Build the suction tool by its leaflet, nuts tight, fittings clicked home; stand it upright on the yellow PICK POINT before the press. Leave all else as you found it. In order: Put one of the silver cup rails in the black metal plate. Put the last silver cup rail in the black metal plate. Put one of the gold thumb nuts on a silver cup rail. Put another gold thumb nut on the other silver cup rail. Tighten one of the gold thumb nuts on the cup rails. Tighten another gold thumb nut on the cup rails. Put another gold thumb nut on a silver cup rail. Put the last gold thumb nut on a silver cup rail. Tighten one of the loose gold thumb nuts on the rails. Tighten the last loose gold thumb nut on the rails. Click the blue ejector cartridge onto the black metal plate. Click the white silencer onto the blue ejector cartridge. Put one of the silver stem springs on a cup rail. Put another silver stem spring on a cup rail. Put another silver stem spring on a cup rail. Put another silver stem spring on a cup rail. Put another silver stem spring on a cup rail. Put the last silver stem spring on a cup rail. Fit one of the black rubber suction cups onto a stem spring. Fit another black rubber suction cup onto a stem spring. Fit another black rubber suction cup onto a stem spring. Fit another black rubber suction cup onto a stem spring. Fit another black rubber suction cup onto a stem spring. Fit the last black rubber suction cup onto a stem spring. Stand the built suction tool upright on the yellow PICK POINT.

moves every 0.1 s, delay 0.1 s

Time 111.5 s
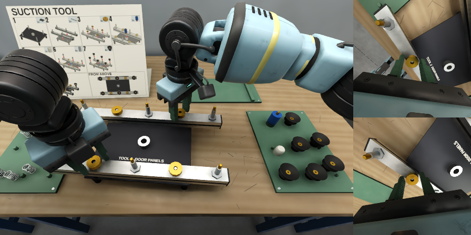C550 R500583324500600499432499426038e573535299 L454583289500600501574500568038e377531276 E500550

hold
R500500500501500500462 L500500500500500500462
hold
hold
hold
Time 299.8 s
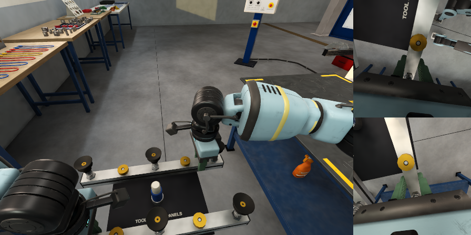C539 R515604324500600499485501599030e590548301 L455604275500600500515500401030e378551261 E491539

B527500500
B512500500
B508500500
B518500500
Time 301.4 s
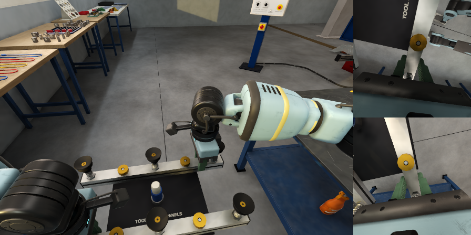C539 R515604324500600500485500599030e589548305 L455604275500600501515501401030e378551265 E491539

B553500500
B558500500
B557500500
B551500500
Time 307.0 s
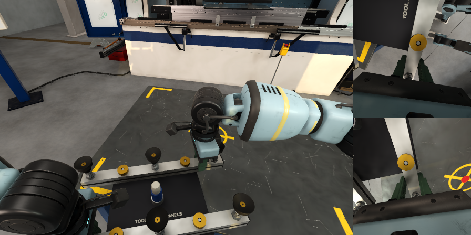C539 R515604324500600499485501599030e590548302 L455604275500600501515500401030e378551263 E491539

B543498440
B548497433
B550497431
B548497433
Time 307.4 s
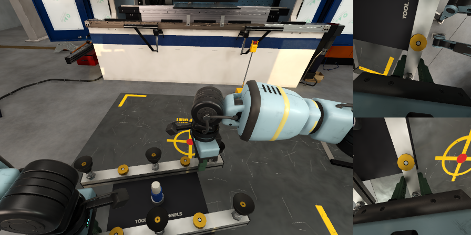C539 R515604324500600499485501599030e593548301 L455604275500600500515500401030e380551268 E491539

B543497440
B535498451
B525499464
B513500480
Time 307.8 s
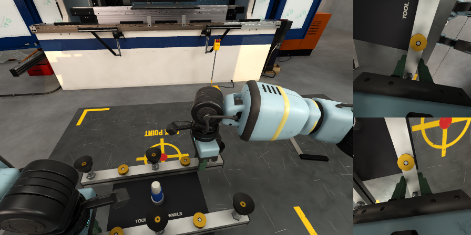C540 R515604324500600499485501599030e590548300 L455604274500600500515500401030e378551261 E491539

B508500494
B515500501
B528500502
B536500500
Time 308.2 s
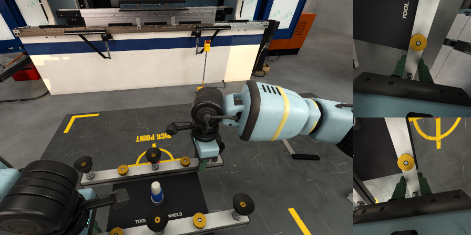C539 R515604324500600500485500599030e590548305 L455604275500600501515501401030e378551265 E491539

B533500500
B518500500
hold
hold
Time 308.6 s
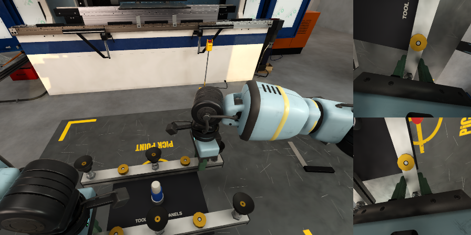C540 R515605323500600499485501599030e590548299 L455604274500600500515500401030e378551260 E491539

hold
hold
hold
hold
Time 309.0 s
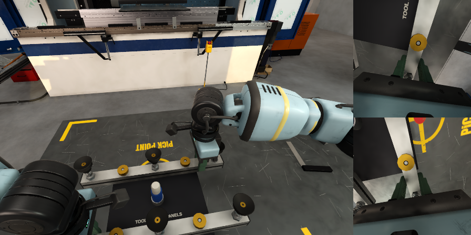C539 R515604324500600499485501599030e590548301 L455604275500600500515500401030e378551261 E491539

hold
hold
hold
R498496508 L498496508
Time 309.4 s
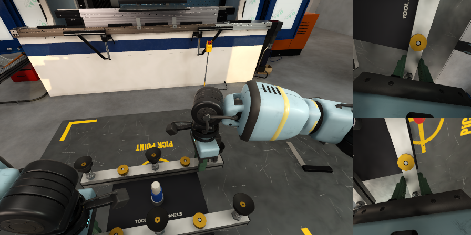C539 R515604324500600499485501599030e590548301 L455604275500600500515500401030e378551262 E491539

R497495516 L497496516
R495495524 L495495524
R493495529 L493495529
R492495536 L492495536
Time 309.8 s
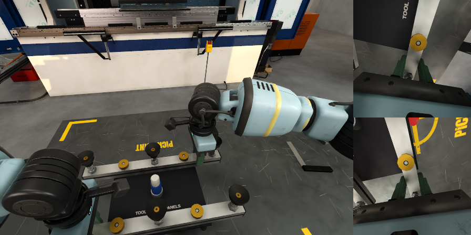C539 R514604330500600499485501599030e587548302 L454604281500600500515500401030e378551262 E491539

R491495541 L491496542
R491497543 L491498543
R491501541 L491502541e508498508
R493508532 L493509532e508502507
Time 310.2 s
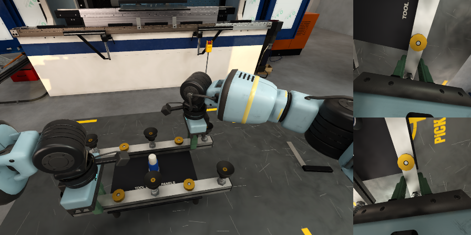C539 R510605347500600498484502599030e575548305 L450605298501600499515499401030e380551264 E491539

R495515521 L495515522e505505504
R497517511 L498517511e504508502
R499515505 L499514504e503508501
R500510500 L500510500e501505500
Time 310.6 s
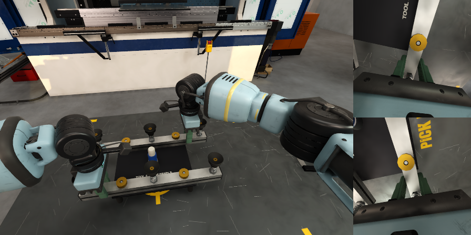C539 R507613358499600498484502599030e565551305 L448612309501600500515500401030e383554265 E491539

R500507499 L500507499e501503500
R500504499 L500504500e501502500
R500504499 L500504499e501503500
L500505499e500503500
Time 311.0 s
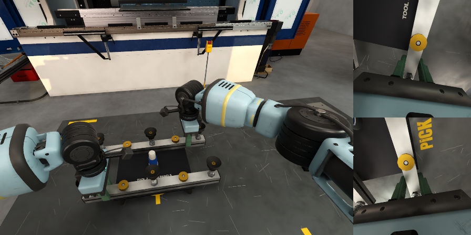C539 R507617358499600498484501599030e563554305 L448617310500600500515500401030e383556266 E491539

Le500503500
R500505499
hold
R500496501 L500496501
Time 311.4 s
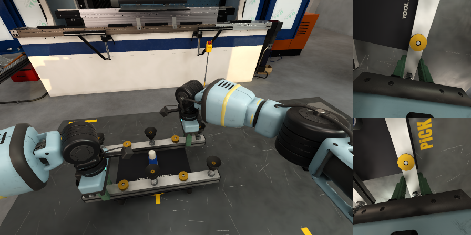C539 R507617359499600499484501599030e563554306 L448616310500600500515500401030e383556266 E491539

hold
hold
hold
hold
R500495499
